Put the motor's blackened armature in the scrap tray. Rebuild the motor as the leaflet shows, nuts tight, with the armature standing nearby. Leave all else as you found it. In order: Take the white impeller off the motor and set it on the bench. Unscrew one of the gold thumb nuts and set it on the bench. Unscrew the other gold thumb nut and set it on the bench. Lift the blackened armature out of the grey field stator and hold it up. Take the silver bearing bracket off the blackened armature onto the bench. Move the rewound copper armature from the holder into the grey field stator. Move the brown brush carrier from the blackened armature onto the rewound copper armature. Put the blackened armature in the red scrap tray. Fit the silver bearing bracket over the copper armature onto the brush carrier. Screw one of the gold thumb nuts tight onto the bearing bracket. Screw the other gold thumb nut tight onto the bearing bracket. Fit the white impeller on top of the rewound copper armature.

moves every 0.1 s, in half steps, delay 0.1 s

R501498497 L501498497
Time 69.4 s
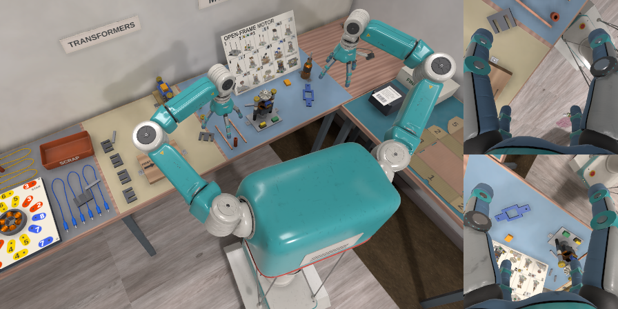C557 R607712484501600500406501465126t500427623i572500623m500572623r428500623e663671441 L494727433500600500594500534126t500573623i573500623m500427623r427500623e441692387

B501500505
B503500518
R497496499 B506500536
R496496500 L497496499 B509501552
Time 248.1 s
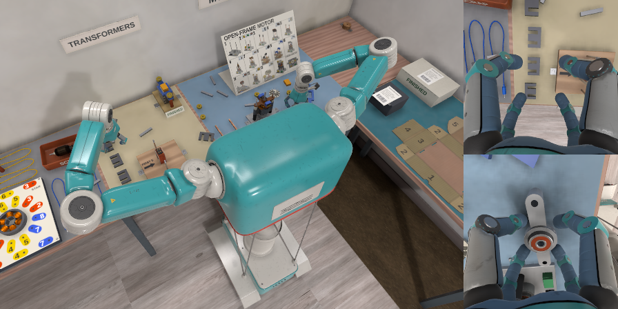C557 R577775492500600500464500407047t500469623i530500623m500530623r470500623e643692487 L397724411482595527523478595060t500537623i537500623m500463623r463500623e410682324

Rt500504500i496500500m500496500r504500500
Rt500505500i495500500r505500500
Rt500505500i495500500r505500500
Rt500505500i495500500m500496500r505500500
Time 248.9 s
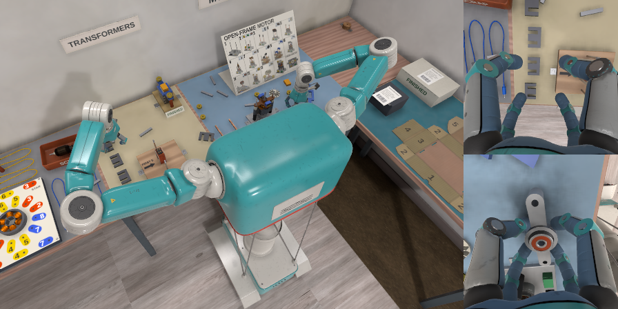C557 R578775492500600500464500407036t500476623i525500624m500525623r476500624e644692487 L397724411482595527523478595060t500537623i537500623m500463623r463500623e410682324

Rt500510495i483500492m500484493r516500492
Rt500517491i475500486m500475487r525500486
R499496498t500517491i474500486m500475487r525500486
R499482498i475500487
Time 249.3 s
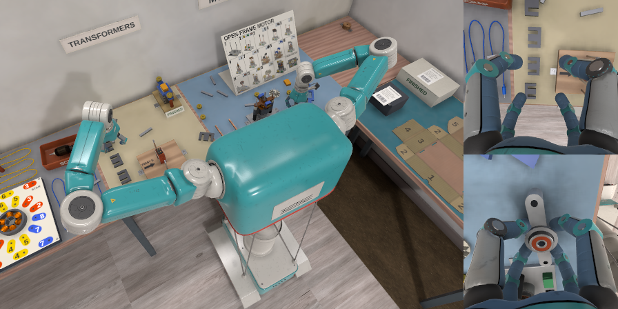C557 R578775492500600500464500407032t500478623i523500623m500524622r478500623e644692487 L397724411482595527523478595060t500537623i537500623m500463623r463500623e410682324

R500464500
R500434500t500516492
R501406497
R499382498
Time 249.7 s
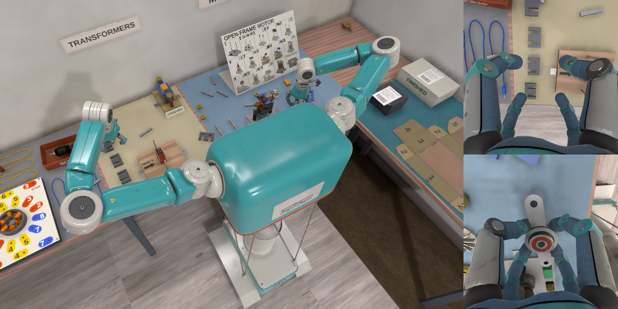C557 R577768492500600500464500407031t500478622i523500622m500523622r478500622e645689485 L397724411482595526523478595060t500537623i537500623m500463623r463500623e410682324

R497374499
R485376495e496462489
R467388492e477464507
R432418486e439470537
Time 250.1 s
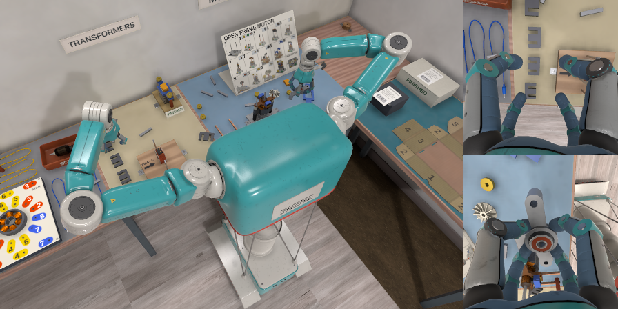C557 R576743492500600500463500407031t500478622i523500622m500523622r478500622e647681480 L397724411482595527523478595060t500537623i537500623m500463623r463500623e410681324

R404452480e408474556
R385478477499502498500e385476561
R380494475
R396506477
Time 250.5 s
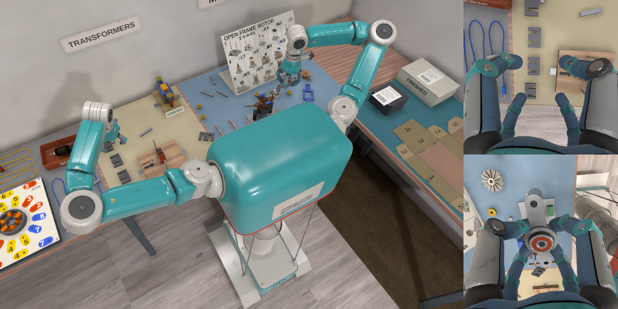C557 R557731488500600500463500407031t500478622i523500622m500523622r478500622e629675490 L397724411482595526523478595060t500537623i537500623m500463623r463500623e410681324

R420516483
R453524491
R481526495
R497516499
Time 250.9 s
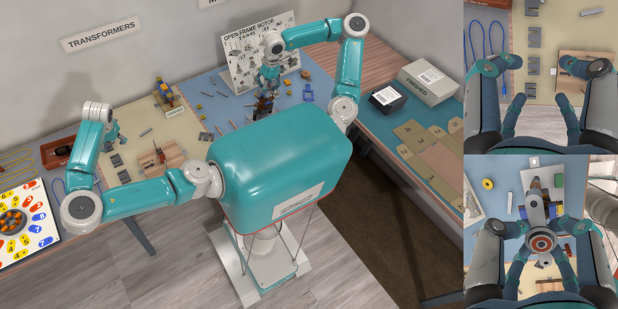C557 R540734484501600500463500407031t500478622i523500622m500523622r478500622e610675497 L397724411482595527523478595060t500537623i537500623m500463623r463500623e410681324

hold
hold
hold
R502500499498504501500
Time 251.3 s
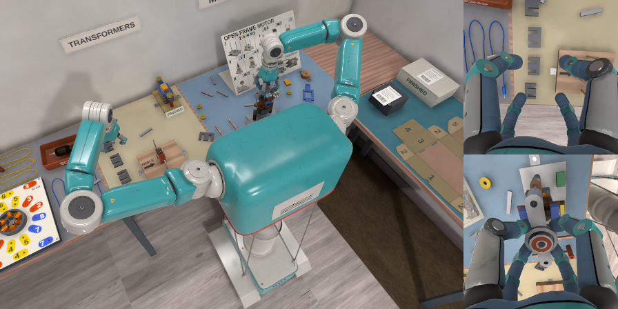C557 R539737484500600500463500407031t500478622i523500622m500523622r478500622e609676497 L397724411482595527523478595060t500537623i537500623m500463623r463500623e410681324

R501504502498506501500
R501506502
R500506500
R501508497
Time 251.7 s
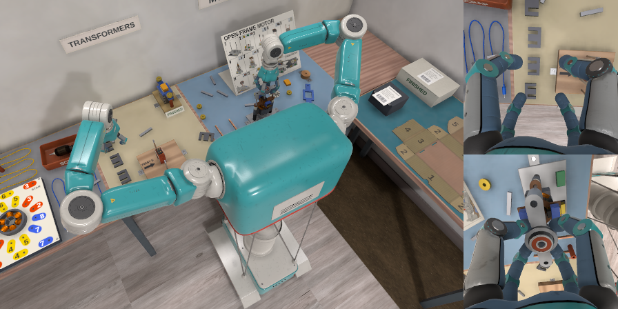C557 R539738485500600499460499408031t500478622i523500622m500523622r478500622e610677498 L397724411482595527523478595060t500537623i537500623m500463623r463500623e410681324

R501506497
R502502499
hold
hold
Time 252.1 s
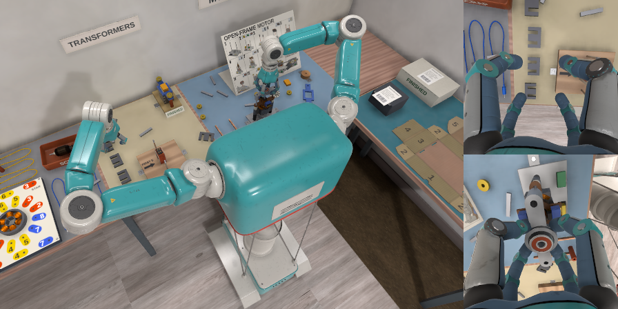C557 R539740485500600499460499408031t500478622i523500622m500523622r478500622e610678498 L397724411482595526523478595060t500537623i537500623m500463623r463500623e410681324

hold
R499504498
R499512498
R499518498
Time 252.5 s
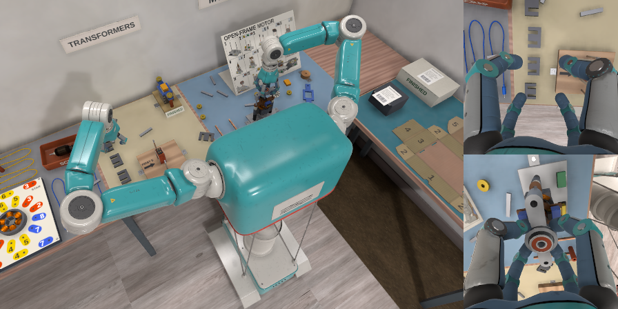C557 R539740485500600499460499408031t500478622i523500622m500523622r478500622e610678498 L397724411482595527523478595060t500537623i537500623m500463623r463500623e410681324

R501522497
R501524497
R500524500
R499518498
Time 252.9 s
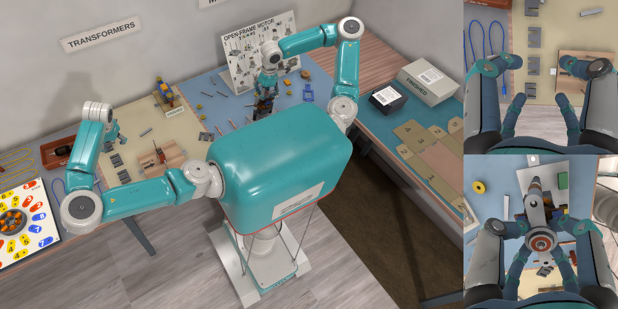C557 R539745485500600499460499408031t500478622i522500622m500523622r478500622e609681499 L397724411482595526523478595060t500537623i537500623m500463623r463500623e410681324

R501512497
R501506497
hold
hold
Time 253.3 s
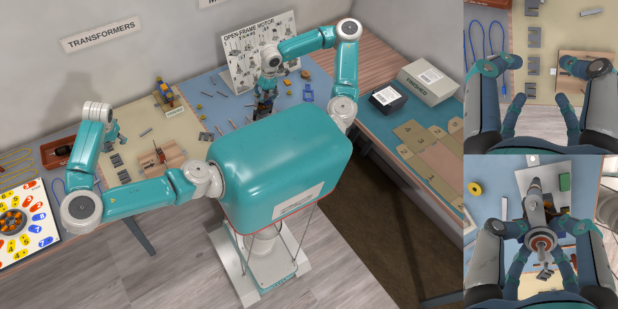C557 R539749485500600499460499408031t500478622i523500622m500523622r478500622e609682500 L397724411482595527523478595060t500537623i537500623m500463623r463500623e410681324

R500498500t500508497i487501495m500487495r513501495
R500496500t500499500i499500500m500499500r501500500
Rt500498500i501500500m500501500r499500500
R501494497t500498500i502500500m500502500r498500500
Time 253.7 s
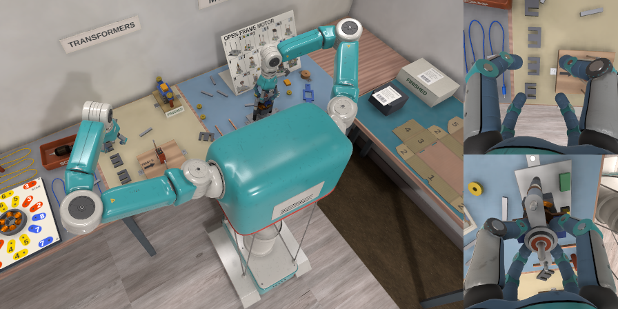C557 R539749485500600499460499408033t500477623i523500623m500524623r477500623e609682500 L397724411482595527523478595060t500537623i537500623m500463623r463500623e410681324

R501486497t500497500i503500500m500503500r497500500
R502474499500496500500
R503458503500478500500m500502500
R509448507500456500500t500498500i502500500r498500500
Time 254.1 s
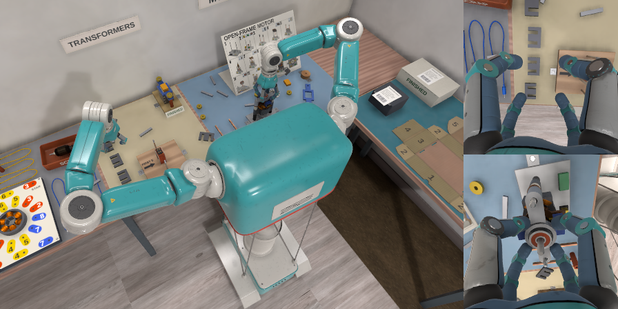C557 R539746485500600499461499408039t500474623i526500623m500527623r474500623e609681499 L397724411482595526523478595060t500537623i537500623m500463623r463500623e410681324

R525448520501434502500m500501500r498500500e533484487
R543454537501416502500t500498500i502500500m500501500r498500500e552492484
R563472555501408502500m500501500r498500500e568506481
R579488568501406502500
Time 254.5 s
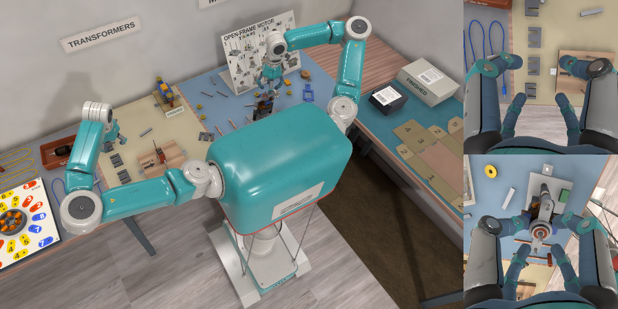C557 R544736489500600499505499400043t500472623i528500623m500528623r472500623e616678497 L397724411482595526523478595060t500537623i537500623m500463623r463500623e410681324

R585496573503406501500
R585500572503406501500m500501500
R580506569503406501500
R572514562503406501500
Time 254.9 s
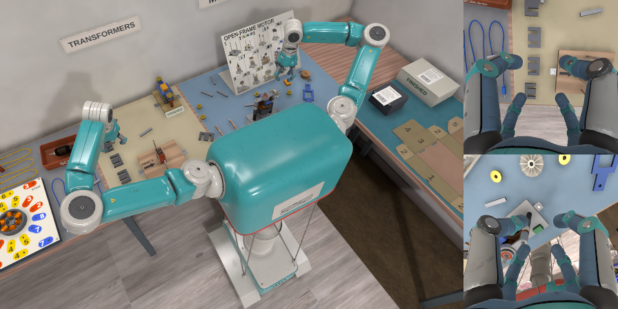C557 R561735504500600499567499426044t500471623i529500623m500529623r471500623e632682491 L397724411482595527523478595060t500537623i537500623m500463623r463500623e410681324

R559534550503404501500
R540556536503404501500e520520492
R521576520503410501500e512518497
R509584507502418499500e504526505
